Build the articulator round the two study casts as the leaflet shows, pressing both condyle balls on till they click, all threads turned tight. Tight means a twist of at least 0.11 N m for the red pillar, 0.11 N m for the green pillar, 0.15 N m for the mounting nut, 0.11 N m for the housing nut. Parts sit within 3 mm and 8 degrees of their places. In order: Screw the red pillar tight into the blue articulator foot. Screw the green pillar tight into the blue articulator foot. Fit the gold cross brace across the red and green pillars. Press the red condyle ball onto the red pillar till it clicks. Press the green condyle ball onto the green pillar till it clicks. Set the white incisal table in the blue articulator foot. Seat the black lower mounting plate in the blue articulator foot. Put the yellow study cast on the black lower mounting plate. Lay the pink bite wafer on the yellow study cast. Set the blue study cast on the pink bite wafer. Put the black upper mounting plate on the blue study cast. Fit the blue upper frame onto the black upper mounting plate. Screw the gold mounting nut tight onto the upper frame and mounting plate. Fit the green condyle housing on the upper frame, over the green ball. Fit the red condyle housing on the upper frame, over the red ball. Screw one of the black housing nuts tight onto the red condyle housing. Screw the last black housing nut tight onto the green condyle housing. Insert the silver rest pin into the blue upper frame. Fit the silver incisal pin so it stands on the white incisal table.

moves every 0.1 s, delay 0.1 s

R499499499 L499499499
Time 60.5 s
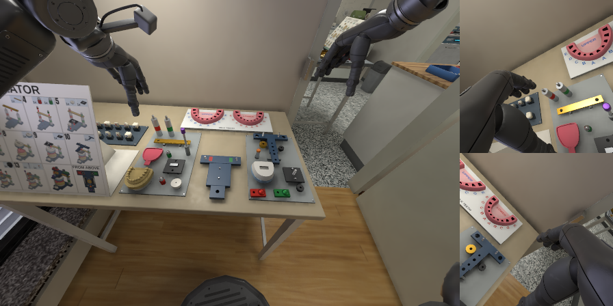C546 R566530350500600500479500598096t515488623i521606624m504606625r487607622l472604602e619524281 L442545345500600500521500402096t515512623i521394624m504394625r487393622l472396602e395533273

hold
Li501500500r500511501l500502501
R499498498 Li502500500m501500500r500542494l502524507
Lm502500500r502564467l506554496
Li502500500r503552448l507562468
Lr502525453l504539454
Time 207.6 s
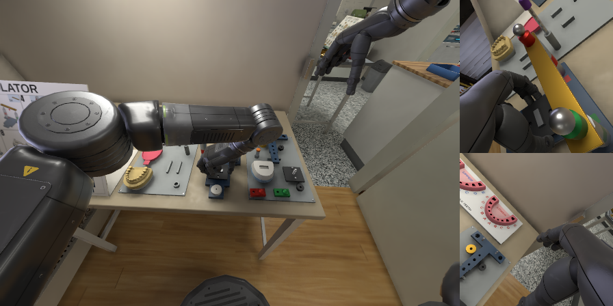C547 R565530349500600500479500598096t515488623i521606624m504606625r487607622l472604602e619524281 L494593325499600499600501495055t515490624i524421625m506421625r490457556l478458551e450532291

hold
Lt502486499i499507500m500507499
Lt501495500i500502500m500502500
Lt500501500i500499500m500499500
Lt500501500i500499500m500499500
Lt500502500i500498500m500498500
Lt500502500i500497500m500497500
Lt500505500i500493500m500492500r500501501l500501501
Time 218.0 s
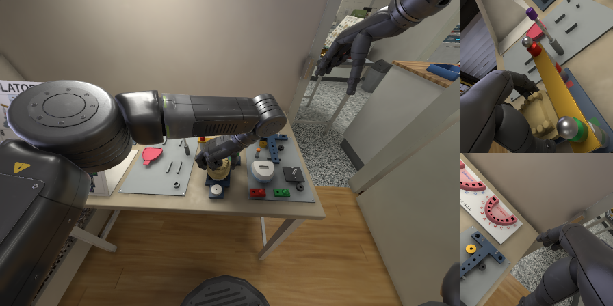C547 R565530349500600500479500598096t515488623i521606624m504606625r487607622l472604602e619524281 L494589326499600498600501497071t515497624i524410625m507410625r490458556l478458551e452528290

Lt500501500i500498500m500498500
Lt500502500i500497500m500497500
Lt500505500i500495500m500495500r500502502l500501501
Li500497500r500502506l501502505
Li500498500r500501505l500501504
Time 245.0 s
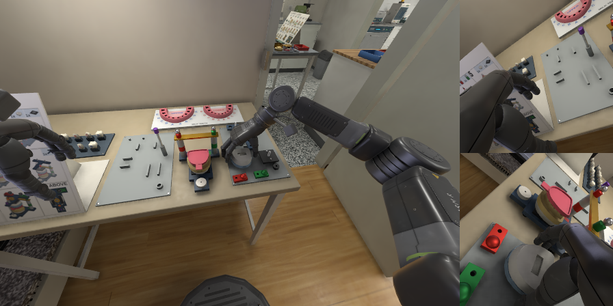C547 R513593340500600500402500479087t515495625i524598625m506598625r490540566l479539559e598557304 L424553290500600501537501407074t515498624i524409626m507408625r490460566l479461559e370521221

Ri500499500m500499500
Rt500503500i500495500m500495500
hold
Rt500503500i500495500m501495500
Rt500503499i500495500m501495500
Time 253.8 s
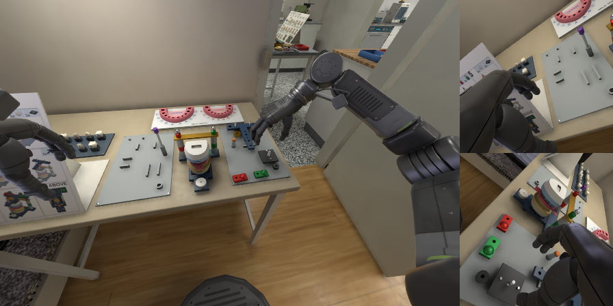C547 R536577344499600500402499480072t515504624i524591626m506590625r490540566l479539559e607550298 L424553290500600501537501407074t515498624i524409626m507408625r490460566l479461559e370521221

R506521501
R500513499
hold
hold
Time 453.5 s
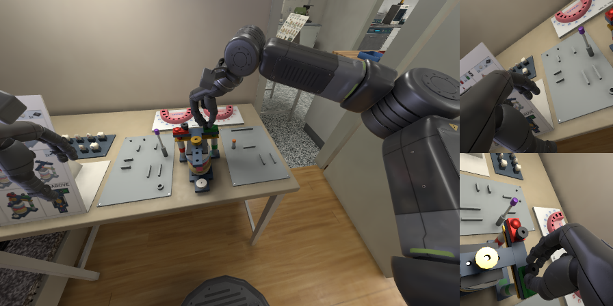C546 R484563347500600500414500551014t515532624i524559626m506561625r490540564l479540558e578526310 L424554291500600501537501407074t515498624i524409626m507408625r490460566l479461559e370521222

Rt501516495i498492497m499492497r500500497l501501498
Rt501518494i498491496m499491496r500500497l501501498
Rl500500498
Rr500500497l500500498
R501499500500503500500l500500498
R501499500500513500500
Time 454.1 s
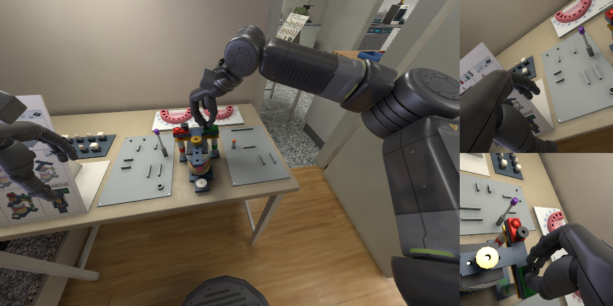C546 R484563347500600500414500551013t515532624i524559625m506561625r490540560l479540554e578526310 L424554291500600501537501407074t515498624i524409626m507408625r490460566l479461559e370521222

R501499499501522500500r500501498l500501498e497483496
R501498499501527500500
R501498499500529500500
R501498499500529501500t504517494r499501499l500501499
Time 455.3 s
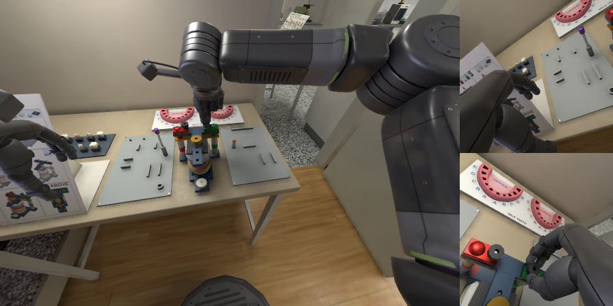C546 R483562347499600499499501600011t512533623i524557625m506562625r490543556l478542551e563511307 L424554291500600501537501407074t515498624i524409626m507408625r490460566l479461559e371521222

R501498499500529499500e470492496
R501499499500528500500t510524491
R502499499500526500500
R502499499500520500500
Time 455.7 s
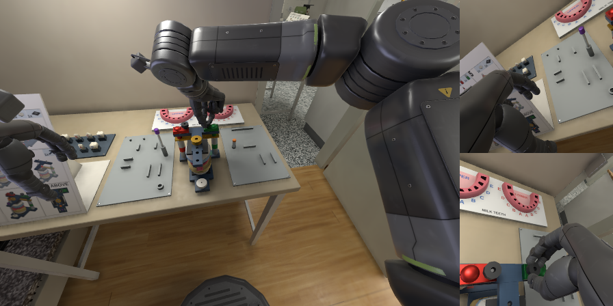C546 R483562347500600500537500593011t510534623i524557625m506562625r490543556l478542551e552508306 L424554291500600501537501407074t515498624i524409626m507408625r490460566l479461559e371521221

R502499499500514500500t513524490m500485493
R502499499500500500500
hold
hold
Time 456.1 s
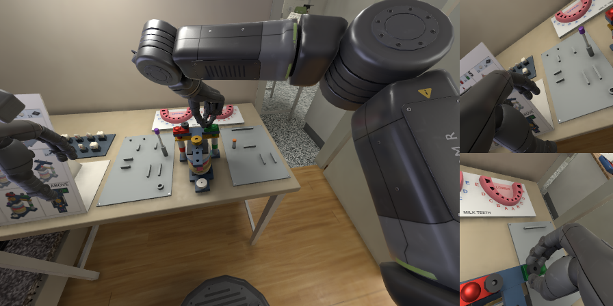C546 R483562347500600501554500584010t509534623i524556624m506562625r490543556l478542551e548508306 L424554291500600500537500407074t515498624i524409626m507408625r490460566l479461559e371521221

Rt514524490
hold
Rt514523491
Rt507511497i499495498m499493497
Rt499500500i500501500m500499500
Rt499499500m500501500
Rt500499500i500502500m500502500
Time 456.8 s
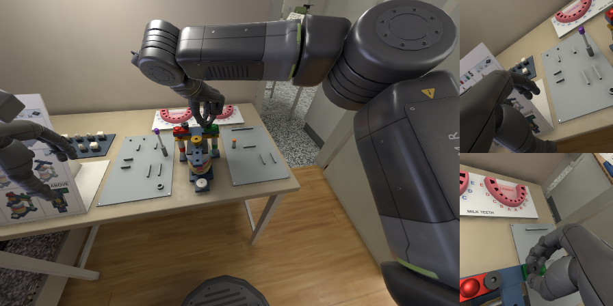C546 R483562347500600500550500587012t510533623i525557625m506563625r490543556l478542551e548509306 L424554291500600501537501407074t515498624i524409626m507408625r490460566l479461559e371521222

Rt501498500i500502500m500502500
Rt501497500i500503500m500503500
Rt503493500i500509500m500506500r500499502l500500502
Rt504495500i500510500m500504499r500498506l501498505
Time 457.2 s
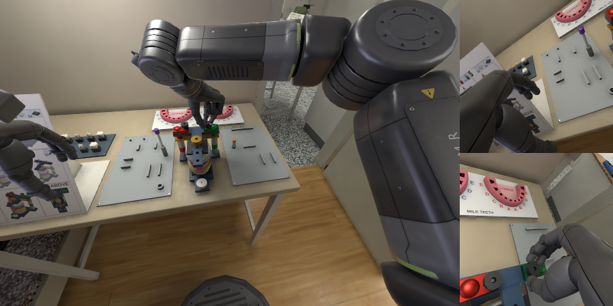C546 R483562347500600500550500587019t510530624i525561625m506566626r490543556l478542551e548509306 L424554291500600501537501407074t515498624i524409626m507408625r490460566l479461559e371521222

Rt504497501i499509500m500501500r500499505l500498503
Ri499503501r500499503l501498505
Ri499499500r500498503l500500503
Rr500498504
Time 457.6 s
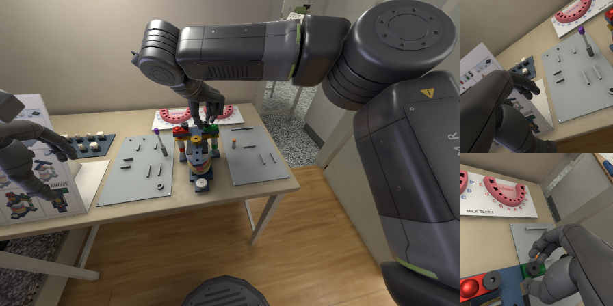C546 R483562347500600500550500587029t514525624i524570625m506568625r490541561l478540556e548509306 L424554291500600501537501407074t515498624i524409626m507408625r490460566l479461559e371521222

Rl500500502
hold
Rr500501501
Rr500501501l500499501
R501497499r500501501
R501489499
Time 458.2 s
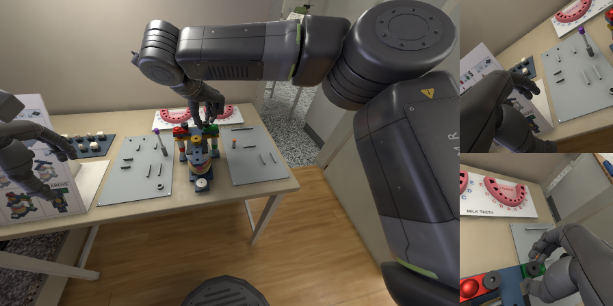C546 R483562347500600500550500587028t514525625i524568625m506568626r490540565l478539559e548509306 L424554291500600501537501407074t515498624i524409626m507408625r490460566l479461559e371521222

R503482500500499500500t501503500i500498501m500497500l501500500
R512481504500493500500t501505499i500499500m500498499
R522486509500487500500t501513497i499495499m500494498r500500498l501500498
R529496513500483501500t500502499i500498499m500498499r499500500l500500501e540499500
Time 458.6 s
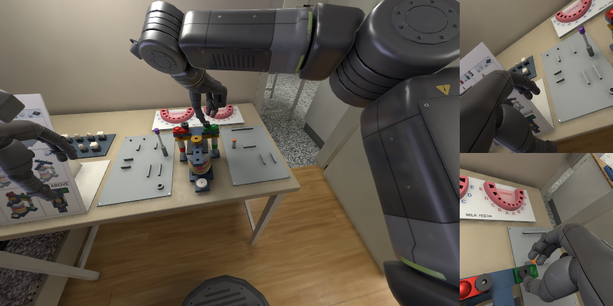C546 R485557347500600500547500588024t515528624i524567626m506566625r490540566l479539559e550507305 L424554291500600501537501407074t515498624i524409626m507408625r490460566l479461559e371521222

R532506515500481501500t500497501i500499501m500500501r500500501l500500501e544507502
R532512515500481500500r500500501l500500501e544512502
R531515514500481500500e543515501
R528518512500481500500t500499500
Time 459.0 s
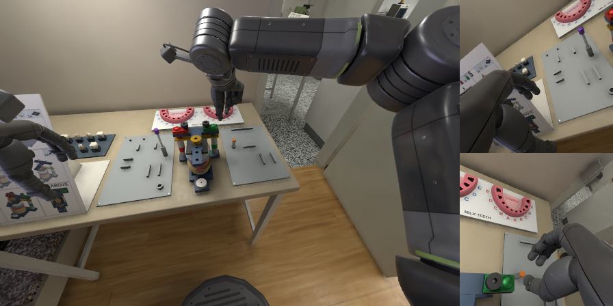C546 R497559354500600500522500598022t515529624i524565626m506565625r490540566l479539560e566509306 L424554291500600501537501407074t515498624i524409626m507408625r490460566l479461559e370521222

R525523511500481500500
R520528508500481500500
R514532505500481500500i500500499
R508533502500483500500
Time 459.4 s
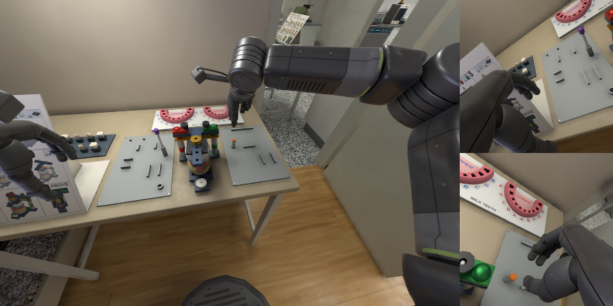C546 R506569358500600500495500600022t515528624i524565626m506565626r490540566l479539560e581516306 L424554291500600501537501407074t515498624i524409626m507408625r490460566l479461559e370521221

R503532500500486500500e513517501
R501526499500492501500
R500520499
R501511499
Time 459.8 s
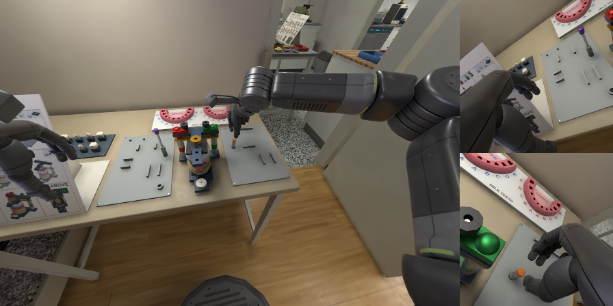C546 R507581359500600500479500598022t515528624i524565625m506565626r490540566l479539560e587523307 L424554291500600501537501407074t515498624i524409626m507408625r490460566l479461559e370521221

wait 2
R500499499
hold
R500503500
R501509500
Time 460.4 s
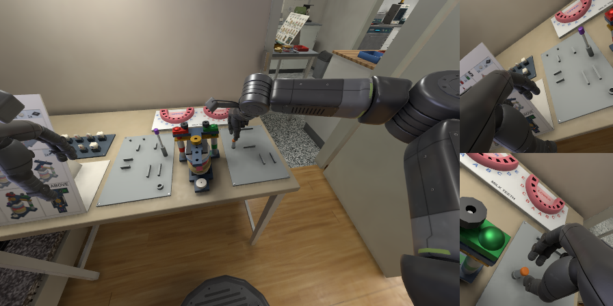C546 R507583359500600500479500598022t515528624i524565625m506565626r490540566l479539560e587525307 L424554291500600501537501407074t515498624i524409626m507408625r490460566l479461559e370521221

R501514499
R501515499
R501513499
R501511499
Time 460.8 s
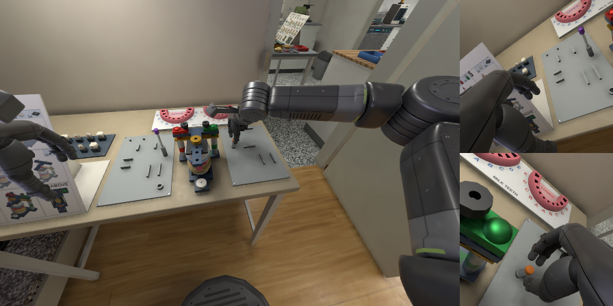C546 R507588359500600500480500598022t515528624i524565625m506565626r490540566l479539560e587527308 L424554291500600501537501407074t515498624i524409626m507408625r490460566l479461559e370521221

R500506499
R500502499500499500500
hold
Ri500501500m500499499
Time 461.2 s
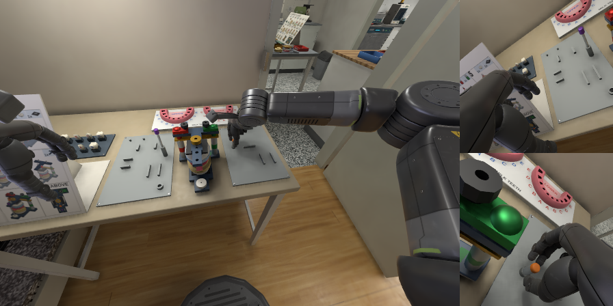C546 R507591359500600500479500598022t515528624i524565625m506565626r490540566l479539560e586529308 L424554291500600501537501407074t515498624i524409626m507408625r490460566l479461559e370521221

Rt500505500i500496500m500494499
Rm500495500
hold
Rt500504500i500496500m500496500
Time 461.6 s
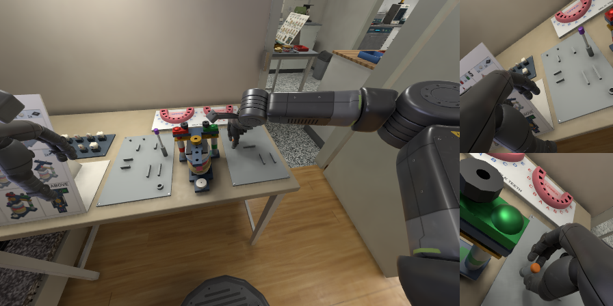C546 R507591359500600499479500598015t515531624i524563625m506561625r490540566l479539560e587529308 L424554291500600501537501407074t515498624i524409626m507408625r490460566l479461559e370521221

Rt500504500i500496500m500495500
Ri500496500m500495500
Rt500504500i500496500m500495500
Rt500499500i500496500m500501500
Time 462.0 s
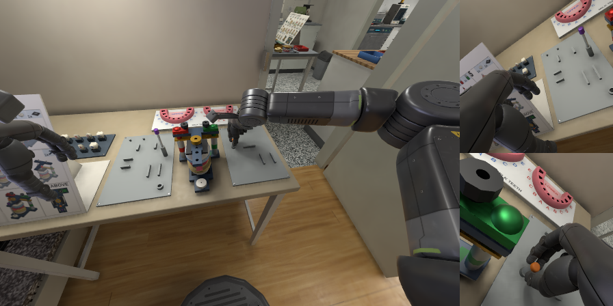C546 R507591359500600499479500598008t515535625i524558625m506557626r490540566l479539560e587529308 L424554291500600501537501407074t515498624i524409626m507408625r490460566l479461559e370521221

hold
Rt500508498i499498499m500496498r500500499l500500499
Rt501515495i499496498m500492497r500500497l500500497
Rt501512497i499498499m500494498l501500497
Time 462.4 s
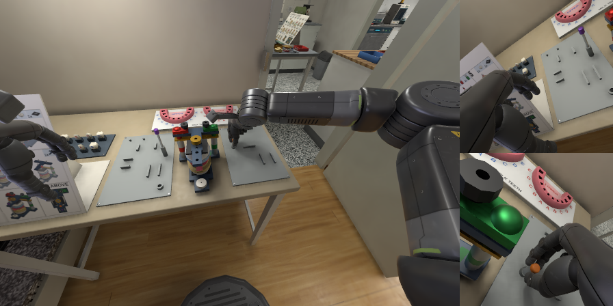C546 R507591359500600499479500598007t515534625i524556625m506557626r490540566l479539559e587529308 L424554291500600501537501407074t515498624i524409626m507408625r490460566l479461559e370521221

Rt501512496i499496498m499493497r500500497
Rr500500497l501501497
hold
Rr500500497
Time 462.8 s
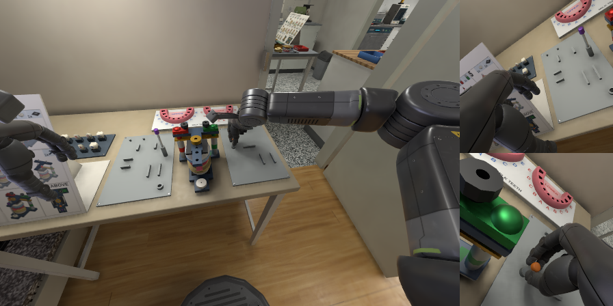C546 R507591359500600499479500598004t516537624i523556625m506556626r490540562l479539556e587529308 L424554291500600501537501407074t515498624i524409626m507408625r490460566l479461559e370521221

Rr500500497l500500498
R501497500
R501490500r500501497l500500498e498493499
R501481499
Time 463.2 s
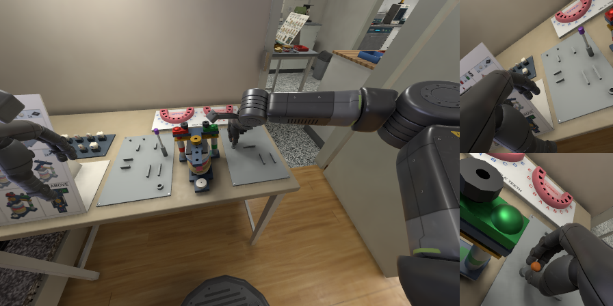C546 R507591359500600499479501598004t516537624i524557625m506555626r490540559l479540553e587529308 L424554291500600501537501407074t515498624i524409626m507408625r490460566l479461559e370521221

R500469498
R500461496t500511497r499501499l500501499
R500454489
R498454478e503476490
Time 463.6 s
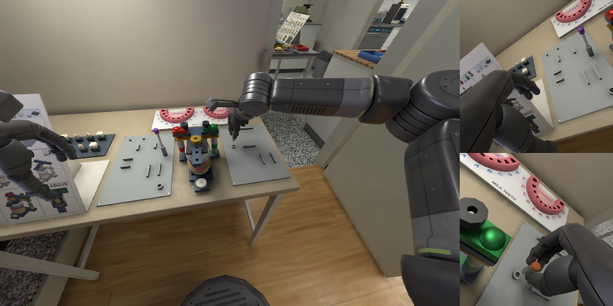C546 R507581358500600500479500598004t516537624i524557625m506555626r490541557l479540552e587524307 L424554290500600501537501407074t515498624i524409626m507408625r490460566l479461559e370521221

R495461463i499494498r500502499l500501499e502475489
R490470453
R484478450
R477477452t500512495m500493496
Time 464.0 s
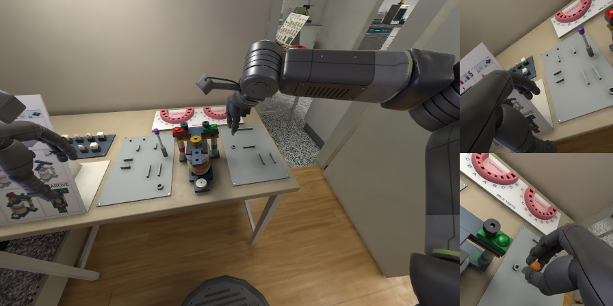C546 R505566346500600500479500598004t516537624i524557625m506555626r490543556l478542551e588515303 L424554291500600500537500407074t515498624i524409626m507408625r490460566l479461559e370521222

R470477457t500514495i498493498m500492496
R465478462t500515494i498492497m500491495e465476499
R463480470m500491496e463478499
R465485477e464482499
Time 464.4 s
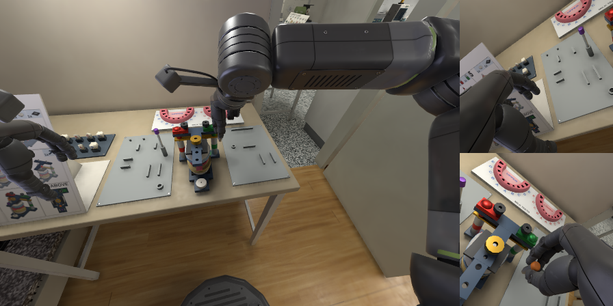C546 R494557329500600500479500598003t516538624i524557625m506555625r490543556l478542551e579507302 L424554291500600501537501407074t515498624i524409626m507408625r490460566l479461559e370521222

R471493483t499510496i499495498m500494497
R478502488t499510497
R488510492
R496512497
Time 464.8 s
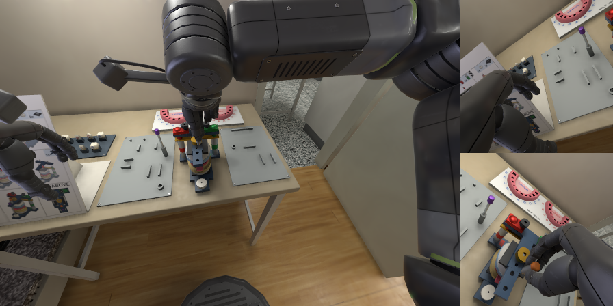C546 R482555322500600500479500598004t516537624i524557625m507555625r490543556l478542551e567502302 L424554291500600501537501407074t515498624i524409626m507408625r490460566l479461559e371521222

hold
hold
hold
R501499499
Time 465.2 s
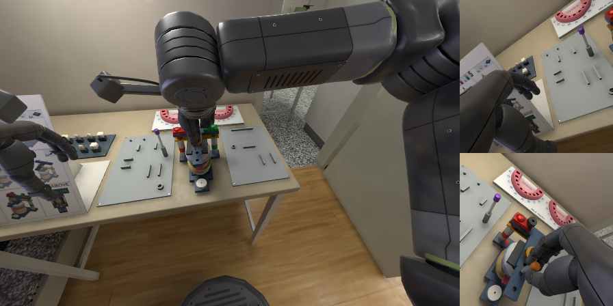C546 R480558321500600499479500598004t516537624i524556625m507555625r490543556l478542551e565503303 L424554291500600501537501407074t515498624i524409626m507408625r490460566l479461559e371521222

R501501499501500499500
R502503498503500498500
R502505497504500497500
R502505498
R502505499
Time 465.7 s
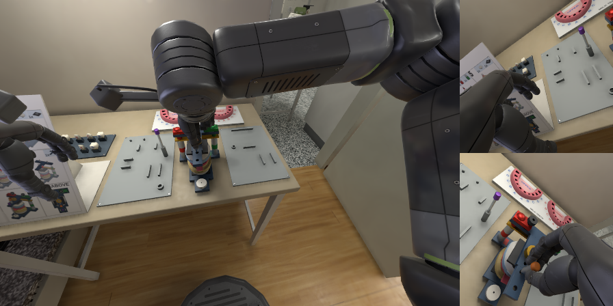C546 R481559321502600502479498598004t516537624i524556625m507555625r490543556l478542551e564503303 L424554291500600501537501407074t515498624i524409626m507408625r490460566l479461559e371521222

R502505499
R501505499
R501505499
R501504499
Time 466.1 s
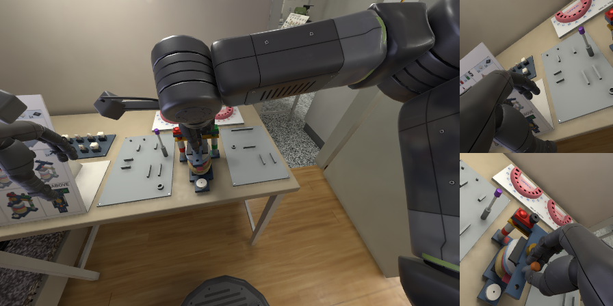C546 R481561321503600503479497598004t516537624i524556625m507555625r490543556l478542551e564504304 L424554291500600501537501407074t515498624i524409626m507408625r490460566l479461559e371521222

hold
R501499500
hold
hold
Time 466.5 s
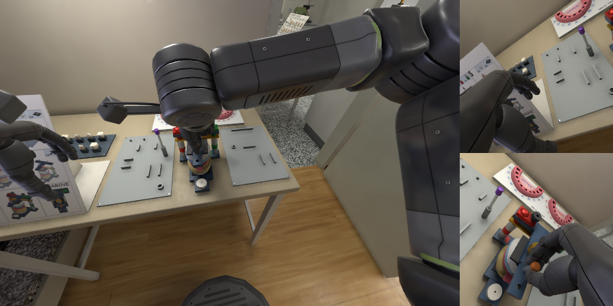C546 R481563321503600503479497598004t516537624i524556625m507555625r490543556l478542551e563504304 L424554291500600501537501407074t515498624i524409626m507408625r490460566l479461559e371521222

hold
hold
hold
hold
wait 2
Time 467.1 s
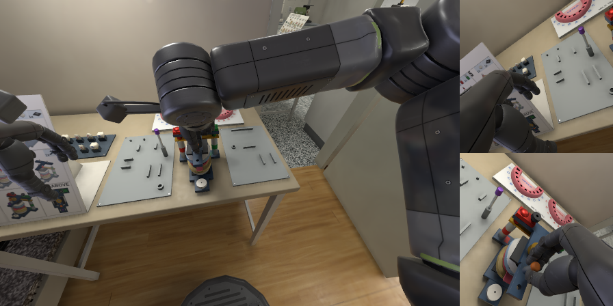C546 R481563321503600503479497598004t516537624i524556625m507555625r490543556l478542551e563504304 L424554291500600501537501407074t515498624i524409626m507408625r490460566l479461559e371521222

Rt500508497i499497499m499495498
Rt500503499i500499499m500498499
Rt500499500i500501500m500501500
Rt500499500i500501500m501502500
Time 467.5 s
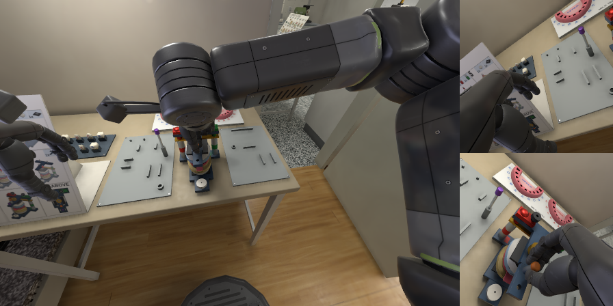C546 R481563321503600503479497598004t516537624i524557625m506555625r490543556l478542551e563504304 L424554291500600501537501407074t515498624i524409626m507408625r490460566l479461559e371521222

Rt500498500i500502500m500502500
Rt500498500i500502500m500502500
Rt500494500i500506500m500507500r500499501l500499501
Rt500495500r500499502
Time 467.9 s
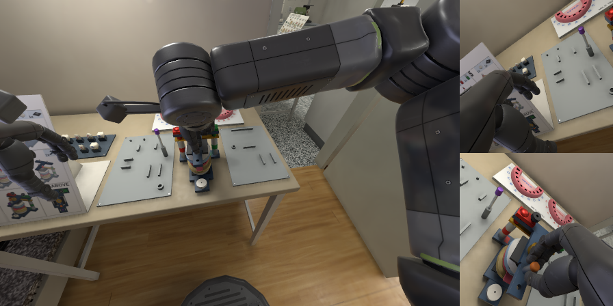C546 R481563321503600503479497598009t516534624i524559625m507558626r490543556l478542551e563504304 L424554291500600501537501407074t515498624i524409626m507408625r490460566l479461559e371521222

Ri500503501r500498506l500499504
Rr500499504l501497505
Ri499500500r500497504l501499506
Rr500499505
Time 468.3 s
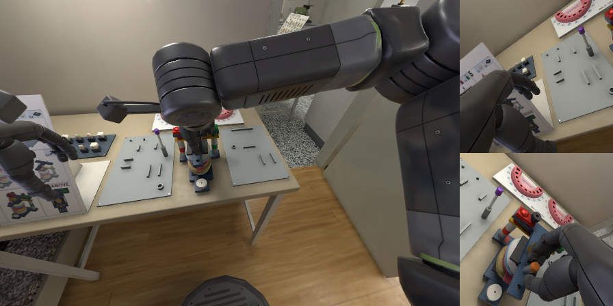C546 R481563321503600503479497598019t515530624i524564625m507564626r490541559l478540553e563504304 L424554291500600501537501407074t515498624i524409626m507408625r490460566l479461559e371521222

Rt499500500l500501503
hold
hold
R501491499r500500501
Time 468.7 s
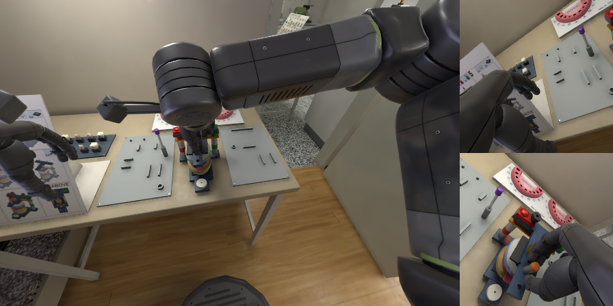C546 R481563321503600503479497598020t515529624i523564625m507564626r490540565l478540559e563504304 L424554291500600501537501407074t515498624i524409626m507408625r490460566l479461559e371521222

R499482500500499500500t500499500i500501500m500501500l501499501
R491477506500495501500e498494496
R481480513500490501500e492498499
R470489522499486501500
